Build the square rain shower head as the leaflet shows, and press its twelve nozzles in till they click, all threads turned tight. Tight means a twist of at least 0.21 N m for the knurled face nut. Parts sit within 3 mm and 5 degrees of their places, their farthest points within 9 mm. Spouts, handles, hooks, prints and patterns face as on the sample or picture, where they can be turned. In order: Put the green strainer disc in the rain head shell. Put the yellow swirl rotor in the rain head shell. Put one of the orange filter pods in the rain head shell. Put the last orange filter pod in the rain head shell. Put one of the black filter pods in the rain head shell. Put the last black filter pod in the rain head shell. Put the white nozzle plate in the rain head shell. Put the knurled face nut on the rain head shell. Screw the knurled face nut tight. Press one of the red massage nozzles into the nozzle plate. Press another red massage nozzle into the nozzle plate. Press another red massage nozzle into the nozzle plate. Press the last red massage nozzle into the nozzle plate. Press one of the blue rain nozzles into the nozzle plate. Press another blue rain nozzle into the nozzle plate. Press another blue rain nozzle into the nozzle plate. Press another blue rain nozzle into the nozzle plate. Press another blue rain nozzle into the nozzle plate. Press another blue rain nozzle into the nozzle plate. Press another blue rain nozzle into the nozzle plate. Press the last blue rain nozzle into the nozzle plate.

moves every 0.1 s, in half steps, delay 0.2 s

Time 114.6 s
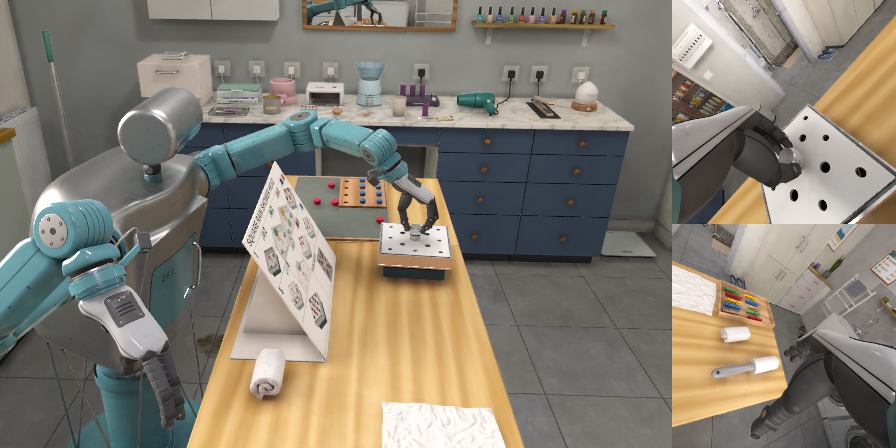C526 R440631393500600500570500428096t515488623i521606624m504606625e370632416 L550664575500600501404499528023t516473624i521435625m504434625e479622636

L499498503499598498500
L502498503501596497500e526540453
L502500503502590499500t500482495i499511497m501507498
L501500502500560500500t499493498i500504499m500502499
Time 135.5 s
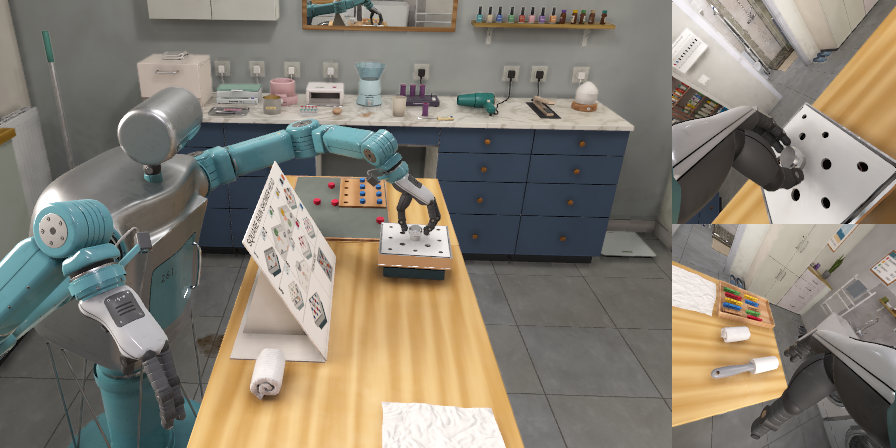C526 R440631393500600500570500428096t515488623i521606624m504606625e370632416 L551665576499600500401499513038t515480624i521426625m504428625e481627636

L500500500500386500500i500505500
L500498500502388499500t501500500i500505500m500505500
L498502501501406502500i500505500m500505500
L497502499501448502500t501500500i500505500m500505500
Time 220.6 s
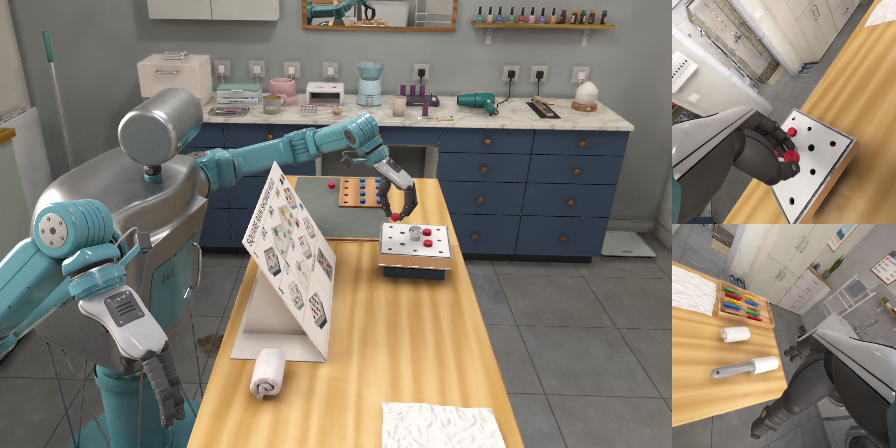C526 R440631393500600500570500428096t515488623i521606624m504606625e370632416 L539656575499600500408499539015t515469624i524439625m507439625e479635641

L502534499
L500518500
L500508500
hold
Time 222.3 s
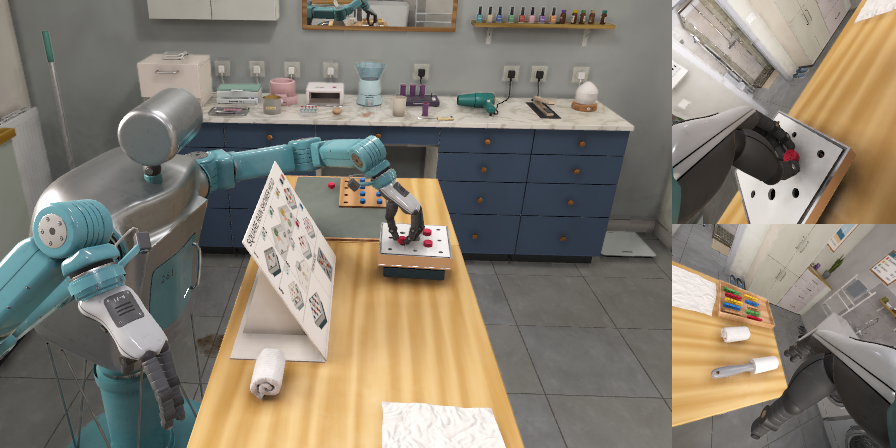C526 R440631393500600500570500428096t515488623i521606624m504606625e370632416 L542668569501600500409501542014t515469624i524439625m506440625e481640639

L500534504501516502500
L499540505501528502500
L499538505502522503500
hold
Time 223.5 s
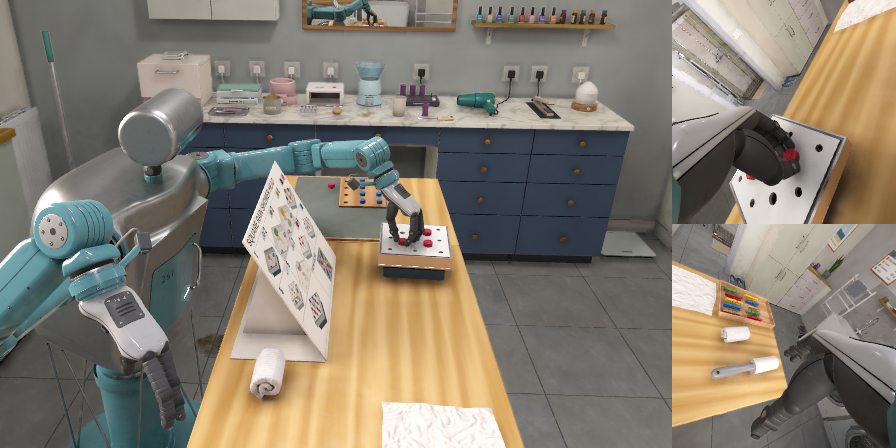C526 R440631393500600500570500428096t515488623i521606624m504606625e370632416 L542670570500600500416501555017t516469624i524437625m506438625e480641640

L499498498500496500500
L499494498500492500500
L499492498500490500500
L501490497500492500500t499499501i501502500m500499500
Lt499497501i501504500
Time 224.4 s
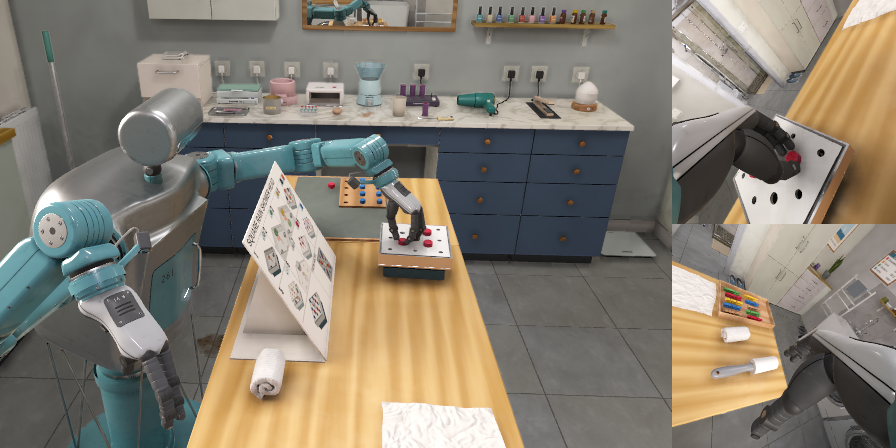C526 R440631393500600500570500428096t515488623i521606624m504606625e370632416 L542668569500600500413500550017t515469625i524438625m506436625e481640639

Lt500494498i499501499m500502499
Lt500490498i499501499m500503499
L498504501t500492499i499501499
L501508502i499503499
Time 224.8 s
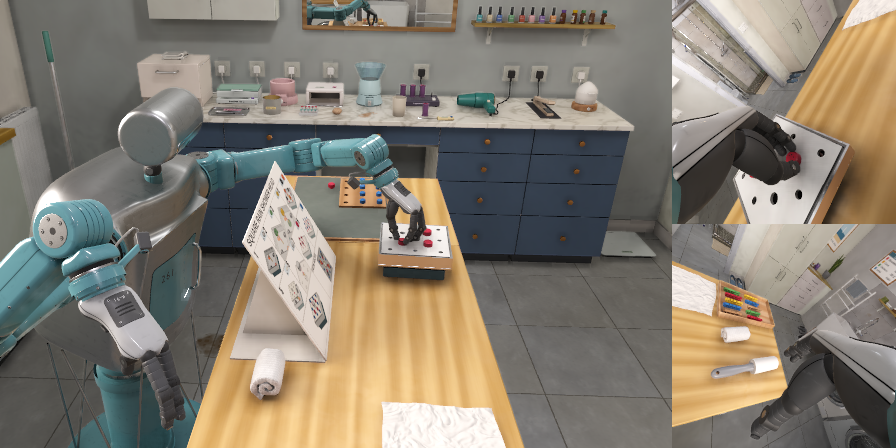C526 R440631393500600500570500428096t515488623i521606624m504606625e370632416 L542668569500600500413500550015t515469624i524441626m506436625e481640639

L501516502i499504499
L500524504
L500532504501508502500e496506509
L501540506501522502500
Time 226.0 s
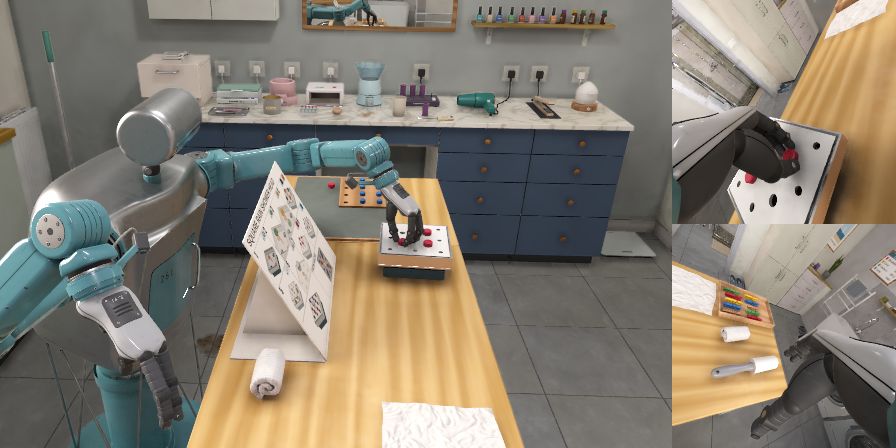C526 R439631393500600500570500428096t515488623i521606624m504606625e370632416 L541670570501600499421502561015t516467624i524438626m506436625e480641641

L504538507504516502500
L503538505t499487496m500505498
Lt498486496i498509497m500505498
Lt498485495i498510497m500506498
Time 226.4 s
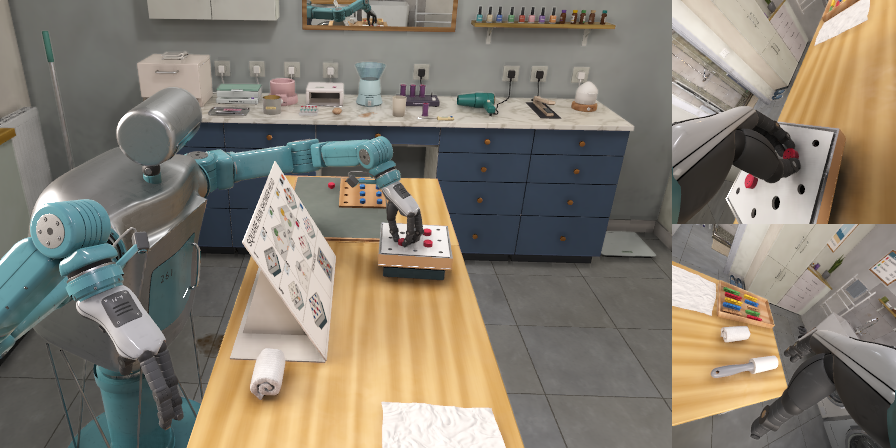C526 R439631393500600500570500428096t515488623i521606624m504606625e370632416 L542670570501600498427502569014t518466624i525437626m506437625e480642641

Lt498484495
L502528503t499492498i499505499m500503499
L501512502t500501500i500500501m500501500
L500504500i500499500m500499500
L500502500t500502500i500498500m500498500
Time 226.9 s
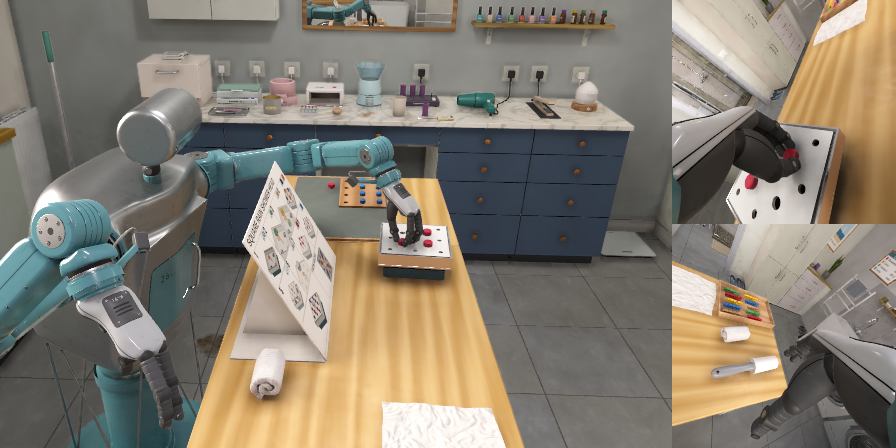C526 R439631393500600500570500428096t515488623i521606624m504606625e370632416 L542670570501600499428501569014t518467624i525437626m506437624e480642641

Lt500501500i500497500m500497500
Li500498500
L502500499500498500500t500501500
L501498497500494500500
L501494497500492500500m500502500
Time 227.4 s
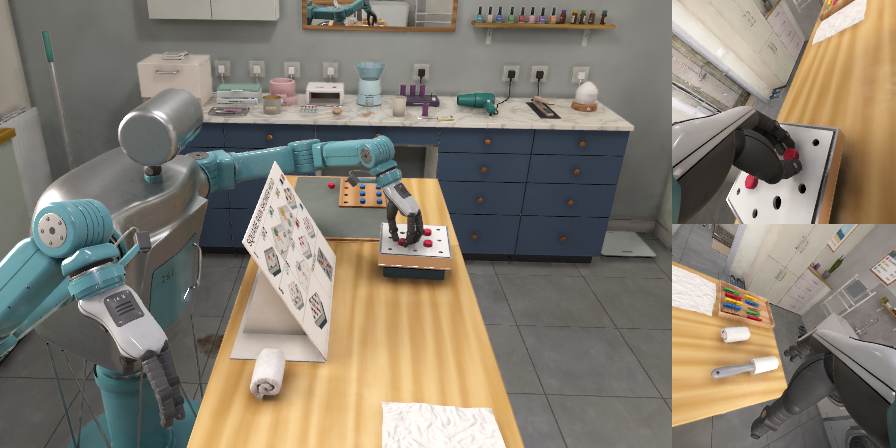C526 R440631393500600500570500428096t515488623i521606624m504606625e370632416 L542670570500600500428500569019t519469624i525435626m506434625e480642640

L501492497500490500500
L501494497500492500500t496496500i499507499m500504500
Lm500504500
Li499507499m500504500
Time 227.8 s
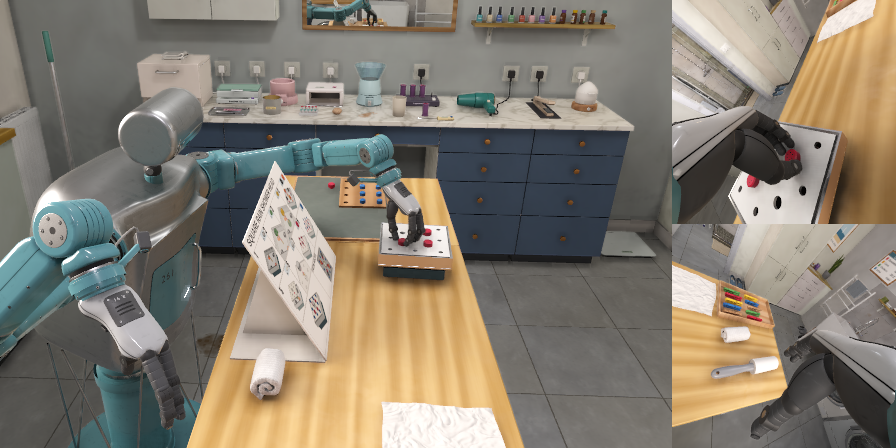C526 R440631393500600500570500428096t515488623i521606624m504606625e370632416 L542668570500600500424500565020t519470624i525434626m506435625e480641640

Lt499501500i499505500m500504500
Lt499500500i499500500m500499500
Lt500494498i499501499m500502499
Lt501492498
Li500502499
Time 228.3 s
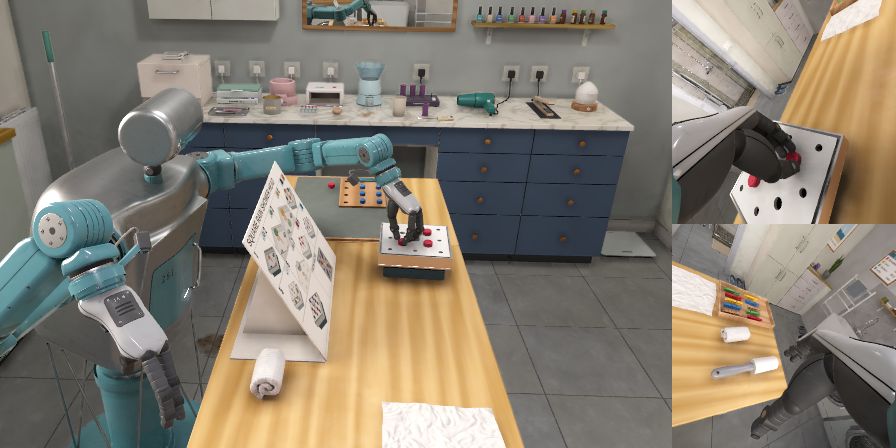C526 R440631393500600500570500428096t515488623i521606624m504606625e370632416 L542668569500600500423500564013t515468625i524441625m506439625e481641640

Lm500503499
L500504500t500495499
L501508502
L501514502
L499522503
L500532504501508502500
L501540506501524502500
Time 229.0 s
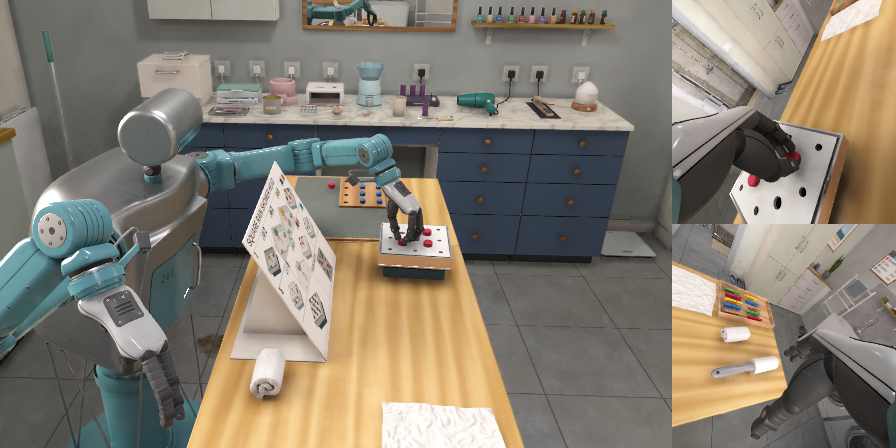C526 R440631393500600500570500428096t515488623i521606624m504606625e370632416 L542668569501600500423501564010t516466624i524441625m506439625e480641640

L502544508502526503500
Li499503500
L502542503505506504500
hold
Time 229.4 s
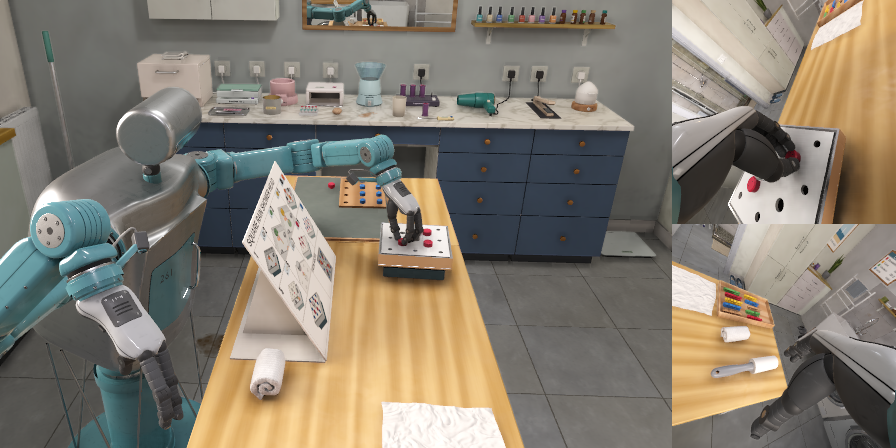C526 R439631393500600500570500428096t515488623i521606624m504606625e370632416 L542669570502600498431503572011t517465624i524440625m506438625e480642641

hold
L501522502
L500504500
L500500500m500503499
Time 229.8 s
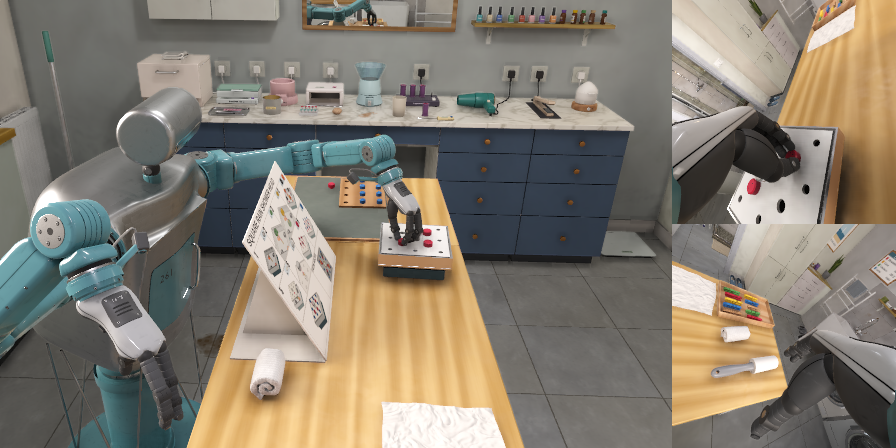C526 R439631393500600500570500428096t515488623i521606624m504606625e370632416 L542669570502600498433503574011t518465624i524440625m506439625e480642640

L500500500
L501498502e498490501
L501496502
L501490502t499495499
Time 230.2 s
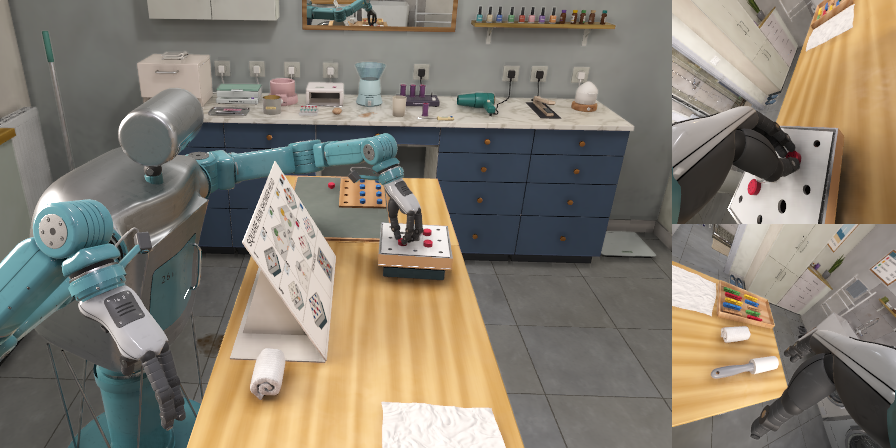C526 R440631393500600500570500428096t515488623i521606624m504606625e370632416 L542668570500600500433500574011t517465624i523440626m506438625e481642639

L499490498i500502499
L496496489t500497499i500502499m500502499
L493504479t500497499i500502500m500502500
L494506485t499502501i501500501m500501501
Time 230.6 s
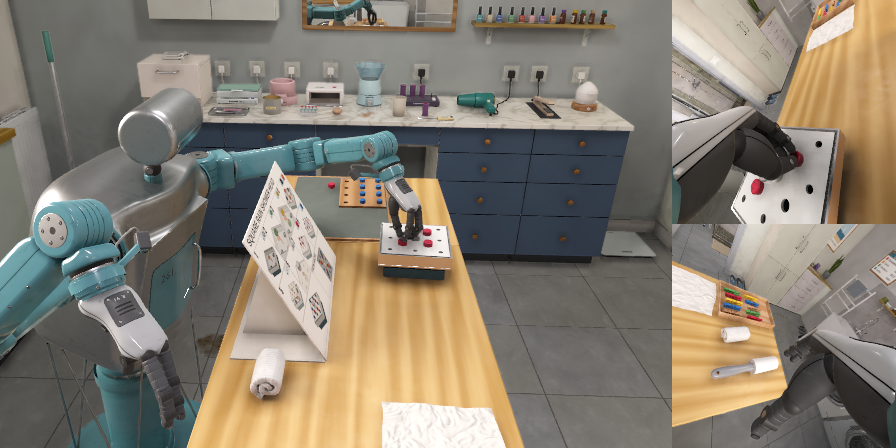C526 R440631393500600500570500428096t515488623i521606624m504606625e370632416 L542666570500600500433500574003t516461623i523443625m506441624e481640639

L497504495t499501502i501502501m500502502
L500502500i501503501m500503501
R500500500 L500500500t500498501i500505500m500504500
Lt500506500i500495500m500496500
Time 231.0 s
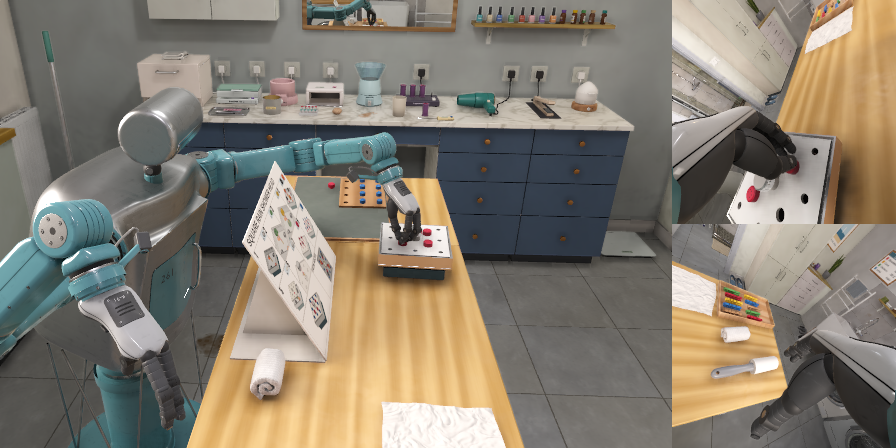C526 R440631393500600500570500428096t515488623i521606624m504606625e370632416 L541667567500600500433500574002t515461624i524444625m506443625e481640638

Lt500512500i500488500m500488500
Li500487500m500488500
Lm500493500
Lm500499500
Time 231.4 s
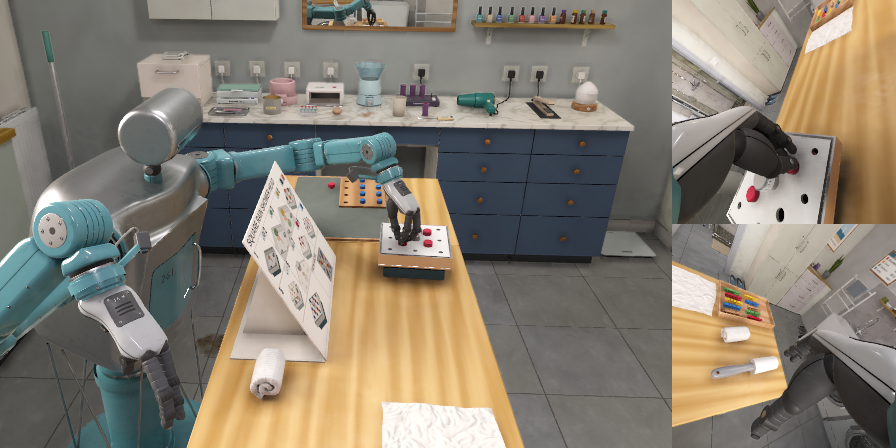C526 R440631393500600500570500428096t515488623i521606624m504606625e370632416 L541667567500600500433500574008t515465625i524442626m506440625e481640638

hold
hold
L501502502500502500500
L503504505500504500500
L503508510500506500500
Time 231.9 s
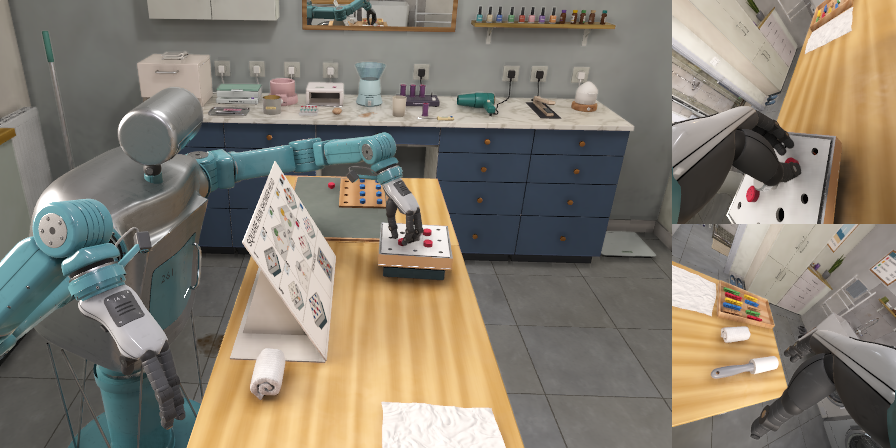C526 R440631393500600500570500428096t515488623i521606624m504606625e370632416 L541667567500600500433500574023t515472625i524434626m506434625e481640638

L504508511500508500500
L503506510500508500500
L501504506t500495500i500505500m500504500
L501502502t500494500i500506500m500505500
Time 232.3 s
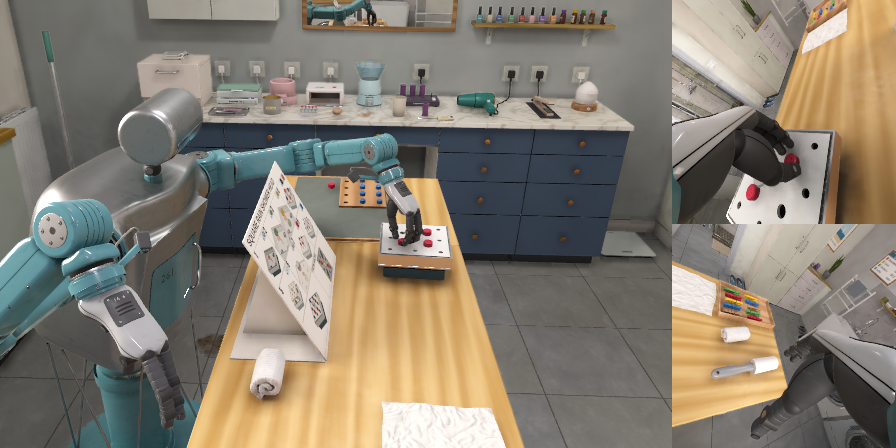C526 R440631393500600500570500428096t515488623i521606624m504606625e370632416 L541668569500600500436500577023t515472625i524434626m506434625e481641639

Lt500494500i500506500m500505500
Lt500499500i500506500m500500499
Lt500497499i499502499m500502499
Lt501492497i499503498m500505498
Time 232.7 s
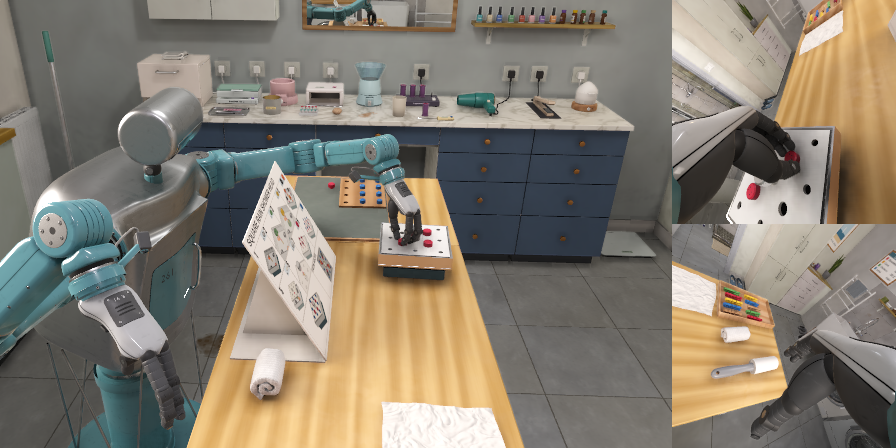C526 R440631393500600500570500428096t515488623i521606624m504606625e370632416 L542668569500600500438500578016t515469625i524439626m506437626e481641639

hold
Li499503499m500504499
L501504502t500494499
L504508502
L503514505
L503524505
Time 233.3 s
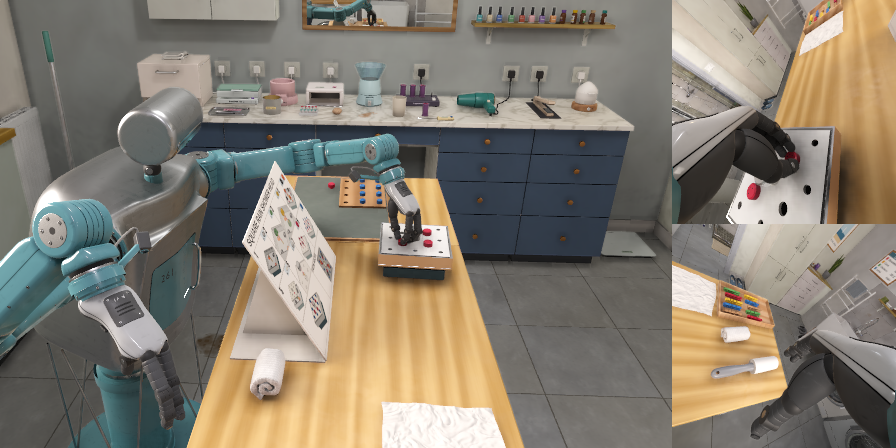C526 R440631393500600500570500428096t515488623i521606624m504606625e370632416 L541668569500600500438500578011t516466624i523441625m506438625e481641639

L503532505501490502500
L502540508501474502500i500502500
L502544508502476503500
hold
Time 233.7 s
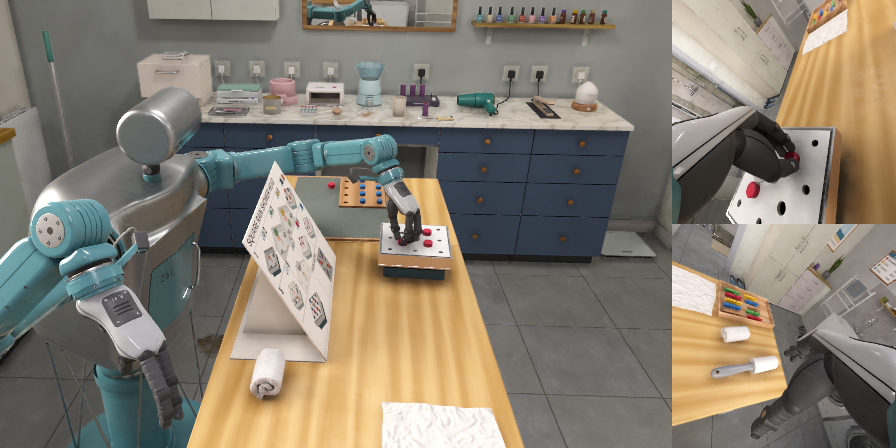C526 R439631393500600500570500428096t515488623i521606624m504606625e370632416 L541669569501600499434502575011t516466624i523441625m506438625e480642640

L504542507505496504500
hold
hold
L502522503
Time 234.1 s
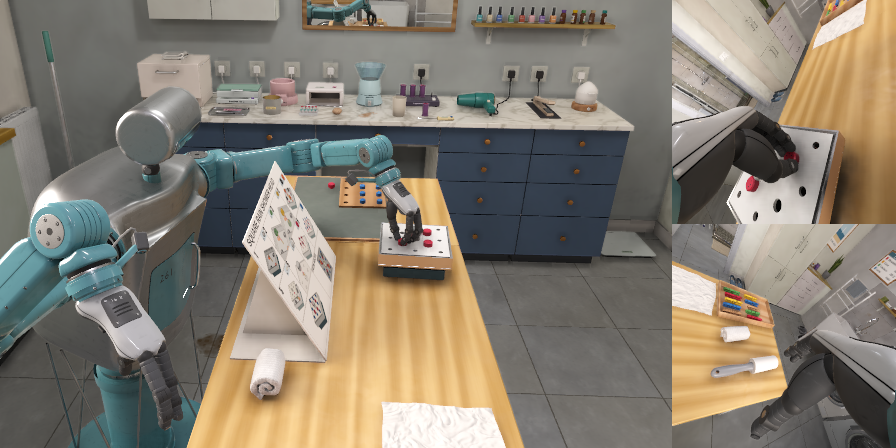C526 R439631393500600500570500428096t515488623i521606624m504606625e370632416 L541669569502600498428503569011t514466624i524442625m506437625e480642641

L500504500
L500500500
L500500500t501496499m500503499
L500500500t500499500i500501500m500501500
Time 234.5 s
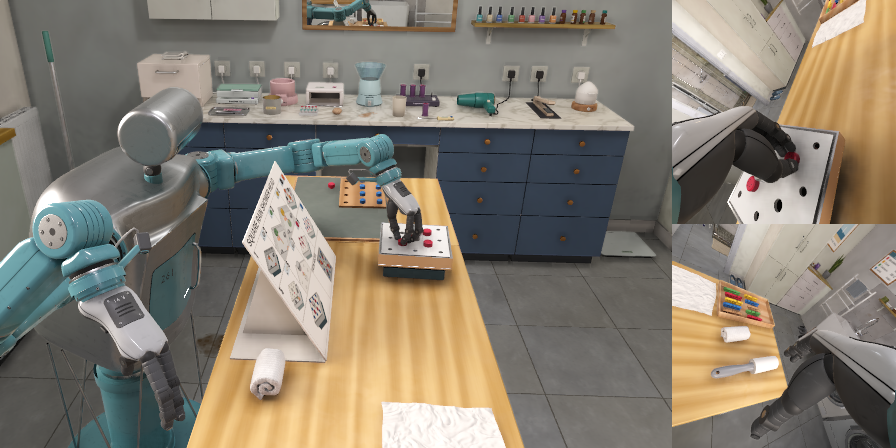C526 R440631393500600500570500428096t515488623i521606624m504606625e370632416 L541668569500600500428501569011t514466624i524442625m506438625e480641640

L500500500t500501500i500499500m500499500
L500498500t500502500m500498500
Lt500503500i500498500m500498500
L500498500t500504500i500497500m500497500
L500498500t500506500i500492500m500495500
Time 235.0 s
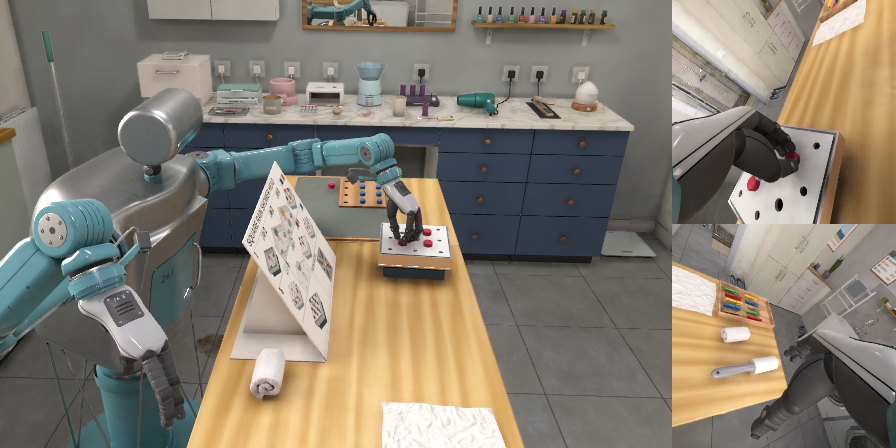C526 R440631393500600500570500428096t515488623i521606624m504606625e370632416 L541668569500600500428500569012t514466624i524441625m506436626e481641640

Lt500506500m500497500
Lt501504500
hold
Lt501501500
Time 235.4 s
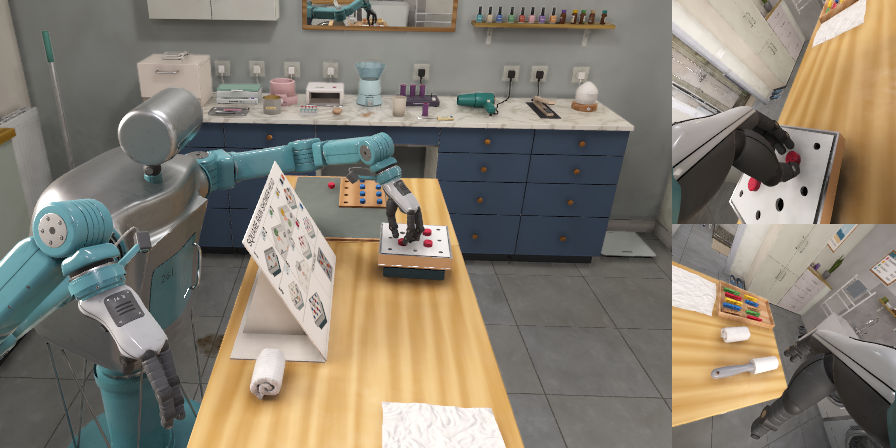C526 R440631393500600500570500428096t515488623i521606624m504606625e370632416 L541667569500600500428500569023t514472624i524434625m506432626e481641640

hold
L500496500
L500490500
L500476500t500501500i500499500
L501460502500498500500
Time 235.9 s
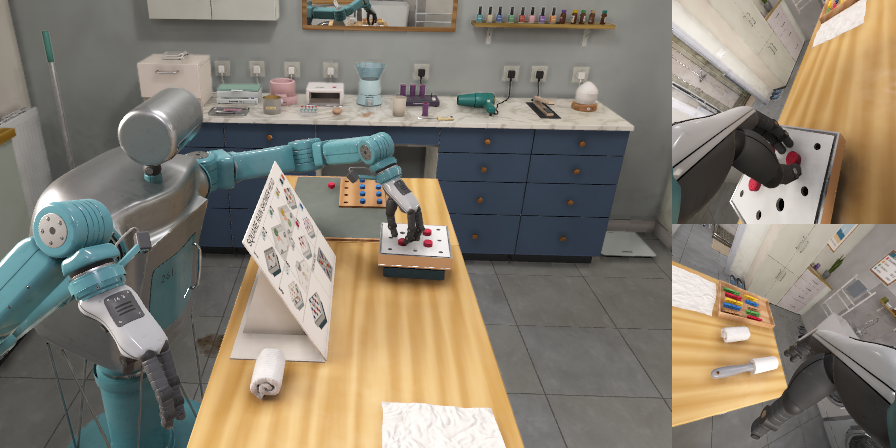C526 R440631393500600500570500428096t515488623i521606624m504606625e370632416 L541667569500600500428500569026t515474624i524433625m506432626e481641640

L495456519500490500500
L482464549500474500500e481478536
L474478579500464500500e466486561
L469492596500462500500e455496571
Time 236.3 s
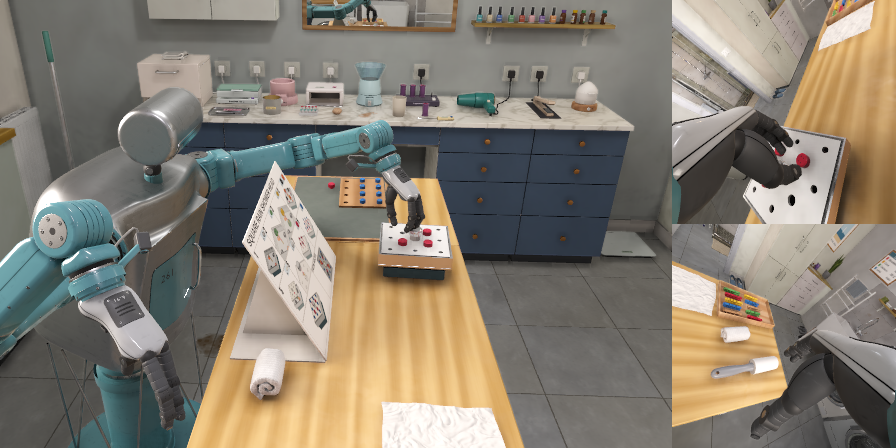C526 R440631393500600500570500428096t515488623i521606624m504606625e370632416 L540659572500600500424500565028t515474624i524432625m506432626e481638639

L466500602501462502500e448502574
L465506605501460502500e442504572
L467508604500460500500
L467510604500462500500
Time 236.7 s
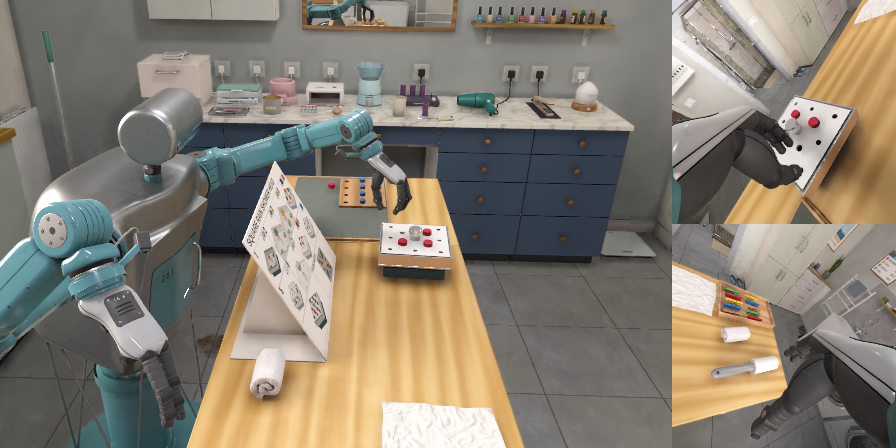C526 R440631393500600500570500428096t515488623i521606624m504606625e370632416 L534657592500600500409500541028t515475624i524432625m506432626e471636654

L467510604501462502500
L465510605501462502500
L466510602501460502500
L466510602501460502500
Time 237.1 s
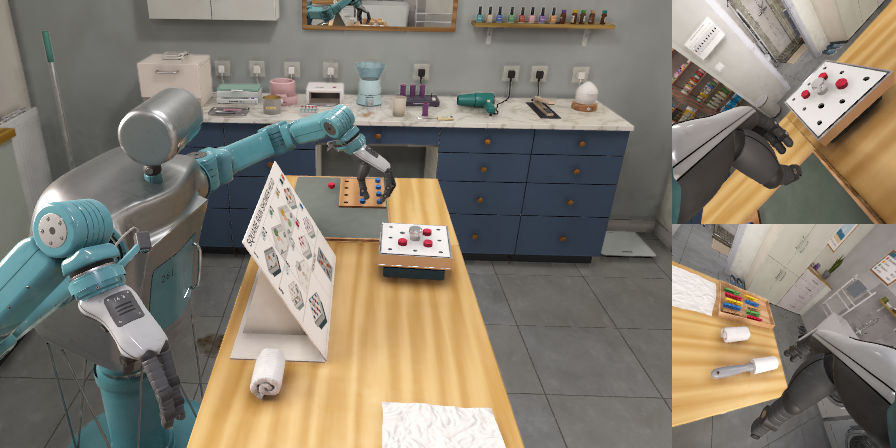C526 R440631393500600500570500428096t515488623i521606624m504606625e370632416 L527659615501600500401501513028t515475624i524432625m506432626e458638667

L467510604500462500500
L467510604500462500500
L464508603501462502500
L466508602501460502500
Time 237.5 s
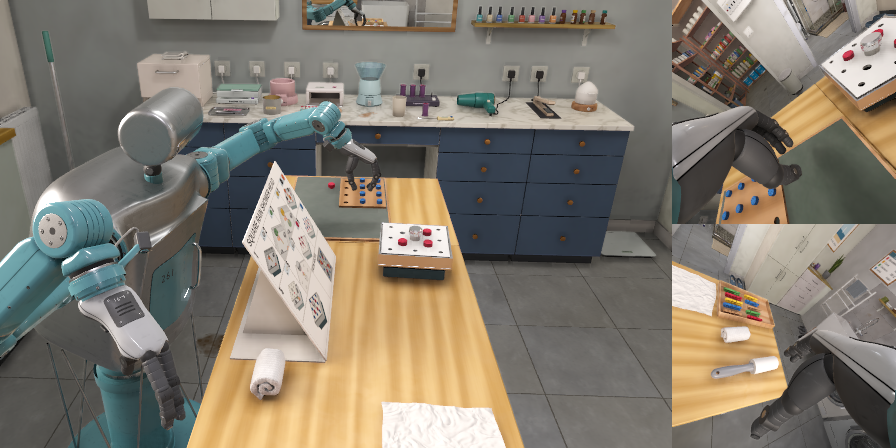C526 R440631393500600500570500428096t515488623i521606624m504606625e370632416 L519661637500600500401500484028t515475624i524432625m506432626e443639676

L467510604500460500500
L467510604500462500500e443504514
L465510605500462500500e450506510
L466510602500460500500
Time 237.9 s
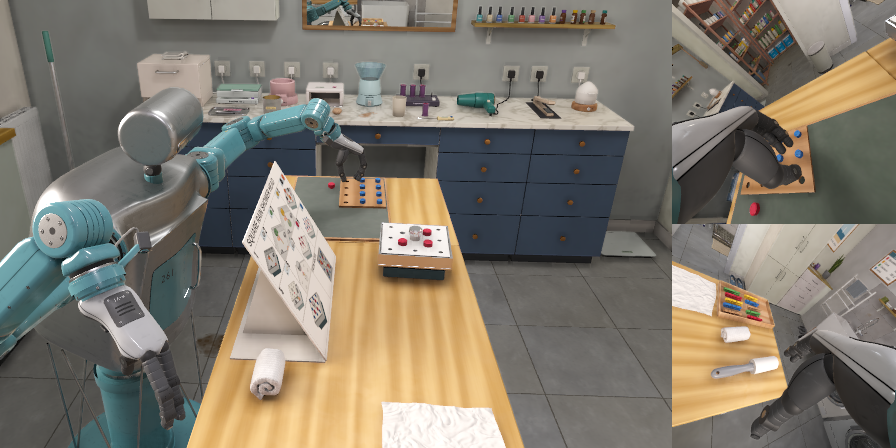C526 R440631393500600500570500428096t515488623i521606624m504606625e370632416 L512663659500600500410500457028t515475624i524432625m506432626e430639680

L466514602501460502500
L466522602501462502500
L470530593503462501500
L474538579502460499500
